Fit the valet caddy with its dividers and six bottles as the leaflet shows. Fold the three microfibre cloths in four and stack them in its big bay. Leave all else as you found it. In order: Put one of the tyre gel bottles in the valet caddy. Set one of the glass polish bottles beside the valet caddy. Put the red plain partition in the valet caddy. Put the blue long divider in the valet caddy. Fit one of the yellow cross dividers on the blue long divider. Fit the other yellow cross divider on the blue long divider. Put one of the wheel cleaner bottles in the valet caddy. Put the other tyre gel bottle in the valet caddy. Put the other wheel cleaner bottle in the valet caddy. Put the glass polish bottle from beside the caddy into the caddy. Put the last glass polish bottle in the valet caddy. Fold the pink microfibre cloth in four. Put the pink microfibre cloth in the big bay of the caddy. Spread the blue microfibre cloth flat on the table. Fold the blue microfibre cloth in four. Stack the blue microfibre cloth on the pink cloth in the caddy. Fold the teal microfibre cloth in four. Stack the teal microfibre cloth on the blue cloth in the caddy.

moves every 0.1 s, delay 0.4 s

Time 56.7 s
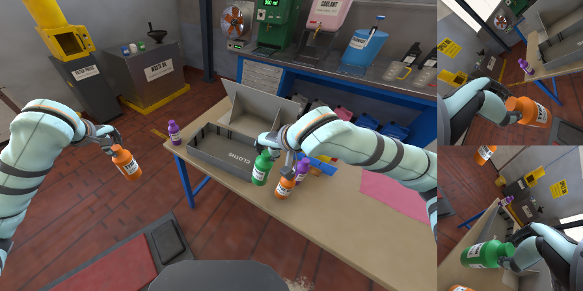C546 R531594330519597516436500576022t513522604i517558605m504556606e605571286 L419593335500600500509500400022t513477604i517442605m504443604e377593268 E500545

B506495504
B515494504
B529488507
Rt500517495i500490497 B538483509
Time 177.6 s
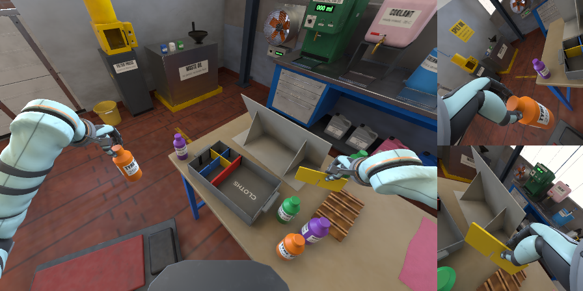C546 R575607322487599506542500591000t514533604i518543606m505544605e629563254 L419593335500600500509500400021t513477605i519442606m503445605e380593268 E500545

R466500512500501501500
R466501512500503501500
R466501513500504500500
R466501513500505500500
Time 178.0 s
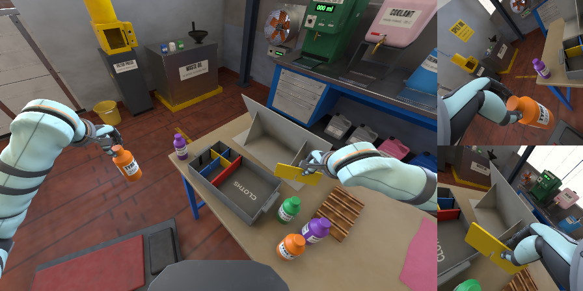C546 R559607327487599506537499593000t514534604i518543606m505544605e621575270 L419594335500600500509500400021t513477605i519442606m503445605e381593268 E500545

R466501513500506501500t507534479
R466501512501506501500
R467501512501505500500
R467502513500505500500
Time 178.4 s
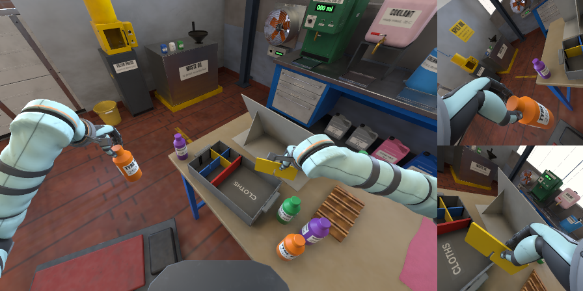C546 R544609333487599506542500591000t514534604i518543606m505544605e607580287 L419594335500600500509500400021t513477605i519442606m503445605e380593268 E500545

R467502513500505501500
R468503514501505501500
R469504514501505500500
R469505515501505500500
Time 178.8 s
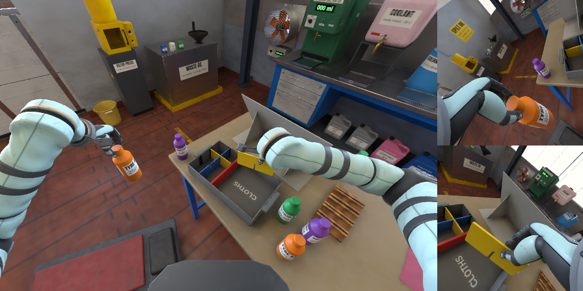C546 R530610338488599507548500587000t514533604i518543606m505544605e595581296 L419594335500600500509500400021t513477605i519442606m503445605e381593267 E500545

R470507516501505501500
R470508516501505501500
R470507516502505500500e461507502
R471508516502505500500
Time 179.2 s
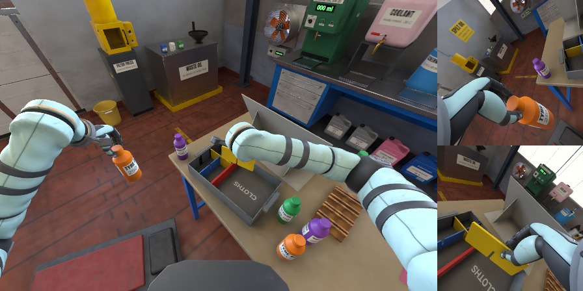C546 R514612346489599508556500583000t514533604i518543606m505544605e575580306 L419594335500600500509500400021t513477605i519442606m503445605e381593267 E500545

R472509516501505501500
R478513512501504501500
R487519507
R495520503
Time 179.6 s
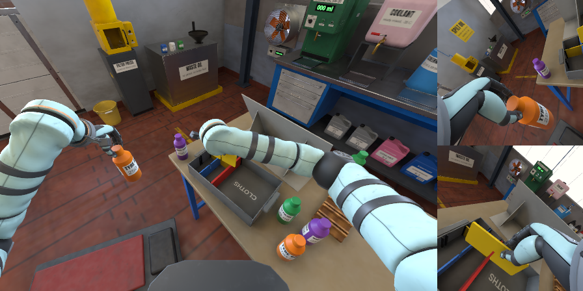C546 R501616353490599510562499578000t514533604i518543606m505544605e562582307 L419594335500600500509500400021t513477605i519442606m503445605e381593267 E500545

R500516501
R502510499
hold
Lt503482494i498515495
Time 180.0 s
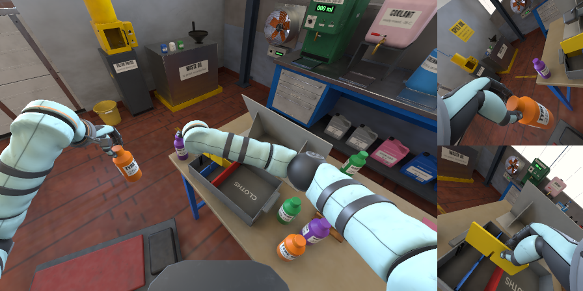C546 R491624359491599511567498575000t514533604i518543606m505544605e548583307 L419594335500600500509500400021t513477605i519442606m503445605e381593267 E500545

R501498499500501500500
hold
hold
Lt503479493i500517495m500504498
